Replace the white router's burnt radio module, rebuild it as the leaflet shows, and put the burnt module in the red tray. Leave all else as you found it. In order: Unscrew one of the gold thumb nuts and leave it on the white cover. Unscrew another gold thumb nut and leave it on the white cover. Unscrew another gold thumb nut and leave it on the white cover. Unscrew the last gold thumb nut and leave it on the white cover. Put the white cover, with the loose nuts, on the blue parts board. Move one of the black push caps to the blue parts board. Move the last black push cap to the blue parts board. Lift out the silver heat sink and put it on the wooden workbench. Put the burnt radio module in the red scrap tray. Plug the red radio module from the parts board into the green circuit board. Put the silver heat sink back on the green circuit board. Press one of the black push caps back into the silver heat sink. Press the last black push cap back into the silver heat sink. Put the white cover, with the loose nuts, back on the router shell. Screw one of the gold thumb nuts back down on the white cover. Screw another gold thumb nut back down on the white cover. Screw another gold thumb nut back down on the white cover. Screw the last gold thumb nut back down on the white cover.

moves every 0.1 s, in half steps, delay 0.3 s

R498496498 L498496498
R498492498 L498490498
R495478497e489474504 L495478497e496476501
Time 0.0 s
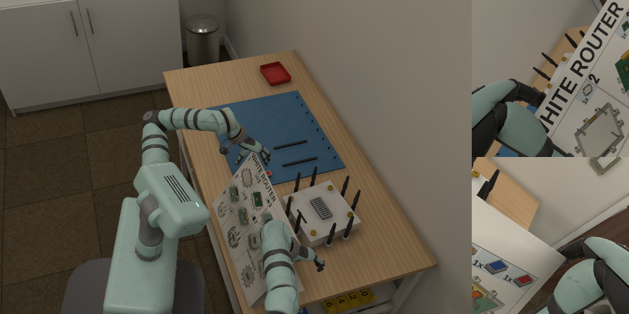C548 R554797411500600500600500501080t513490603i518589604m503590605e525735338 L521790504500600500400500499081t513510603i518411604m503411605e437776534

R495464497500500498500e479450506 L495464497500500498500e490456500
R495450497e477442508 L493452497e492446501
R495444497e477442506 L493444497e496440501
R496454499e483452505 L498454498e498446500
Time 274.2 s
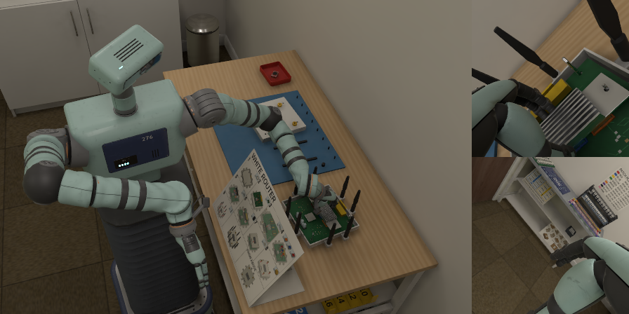C548 R482764392500600500540500408080t513490603i518589604m503590605e402695404 L590840493499600501409500458046t512490605i518432605m504432606e537782550

Lt501501500
hold
hold
L498484500
L498472500e509486502
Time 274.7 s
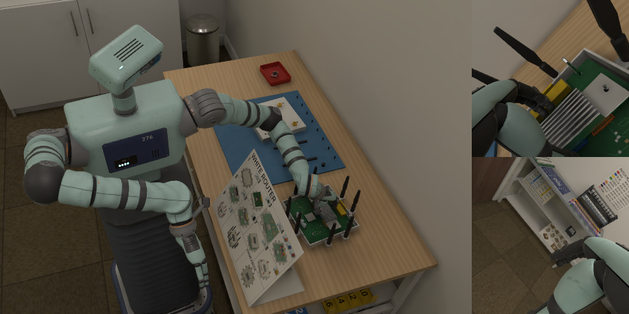C548 R482764392500600500540500408080t513490603i518589604m503590605e402695404 L590840493499600501409500458058t513496605i518426605m503425606e537782550

L496468501
L496470503
L498480500
hold
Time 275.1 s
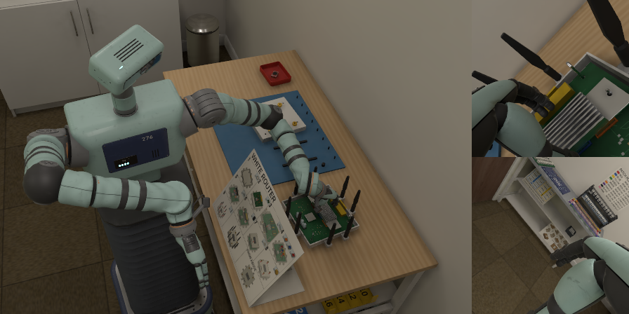C548 R482764392500600500540500408080t513490603i518589604m503590605e402695404 L590836493499600501409500458058t513496605i518426605m503425606e538780550

hold
hold
Li500499500m500501499
Lt500503500i499496500m500512496
Lt500509500i497490500m500529483
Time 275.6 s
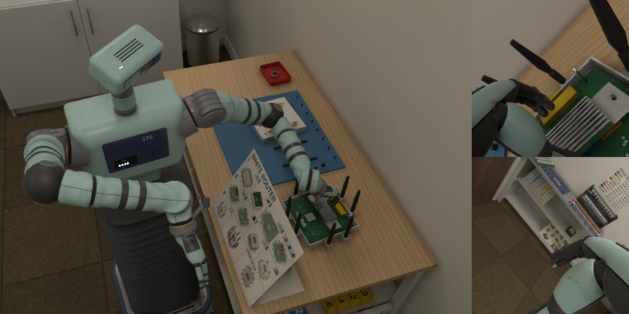C548 R483764392500600500540500408080t513490603i518589604m503590605e402695404 L590834493499600501409500458058t513496605i518426605m503425606e538779551

Lt500513499i496488499m501533468
Lt500511498i496490498m502524466
hold
Lt500503499
Lm500501494
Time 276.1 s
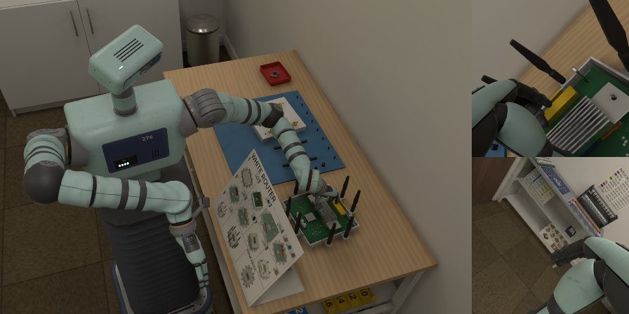C548 R482764392500600500540500408080t513490603i518589604m503590605e402695404 L590834493499600501409500458058t513506604i514414605m504458582e538779551

hold
hold
hold
hold
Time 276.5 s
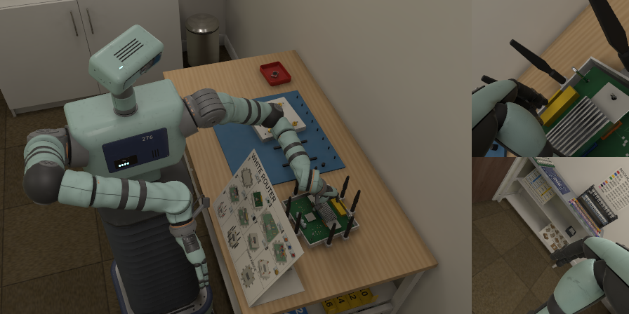C548 R482764392500600500540500408080t513490603i518589604m503590605e402695404 L590834493499600501409500458061t512511603i513411604m505463565e538779551

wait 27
L498480500t500490502i500510502
L499460504t500484502i500515502
L500444522t500484501i500515501
L502434542t500489500i500511500
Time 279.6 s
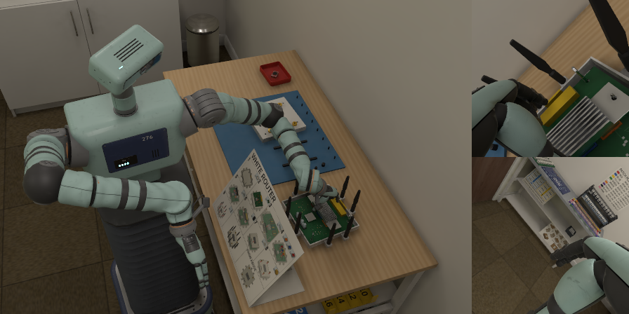C548 R482764392500600500540500408080t513490603i518589604m503590605e402695404 L590833493499600501409500458058t513509603i513413604m505463563e538779551

L504432564t500490500i500510500
L507436582t500488500i500511500
L509438592t500488500i500511500
L510444594t500499500i500502500
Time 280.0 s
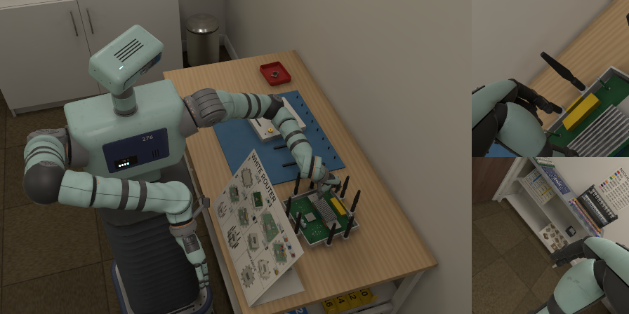C548 R483764392500600500540500408080t513490603i518589604m503590605e402695404 L591820501500600500409500458033t513492605i513430606m505463563e537771559

L510470596t501495499i501507499m500500498
L511500600t500498500i500503500m500500499
L510530596502500498500t500497499i500504499
L507554590t500492498i500508498m500500499
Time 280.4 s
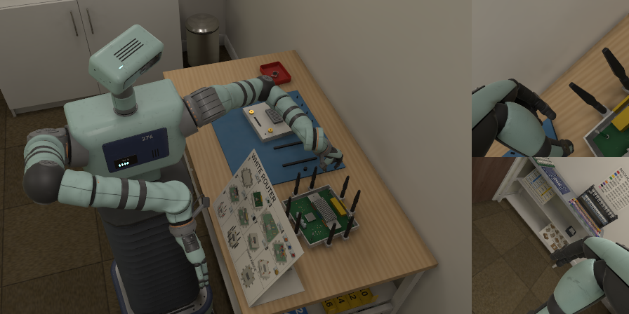C548 R482764392500600500540500408080t513490603i518589604m503590605e402695404 L593810522499600500409499458020t513484605i513439606m505463562e528764573

L508562586500500498500t500499500i500501500m500500501
L508564584t500495499i500504499m501500500
L505568568t500502501i500496501m500500501
L501570551
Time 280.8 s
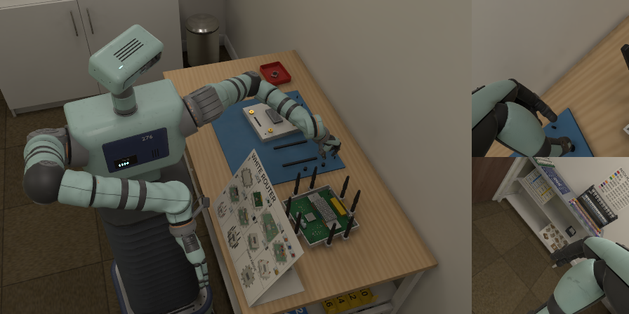C548 R482764392500600500540500408080t513490603i518589604m503590605e402695404 L596820542500600500409500459010t513477603i513446604m505464561e517768579

L501558526
L498542509
L498520498
hold
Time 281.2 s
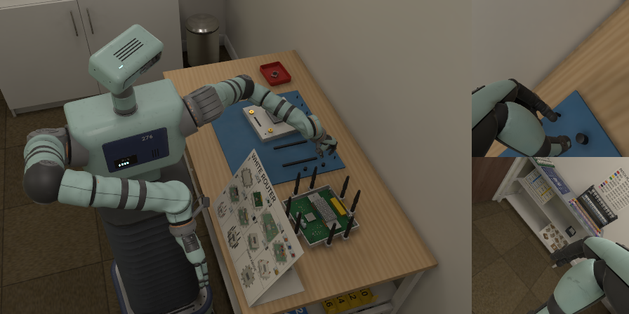C548 R482764392500600500540500408080t513490603i518589604m503590605e402695404 L597835553500600500409500459014t513479604i513442605m505464562e512773579

hold
hold
L496512501500502500500
L496528501
L498532498
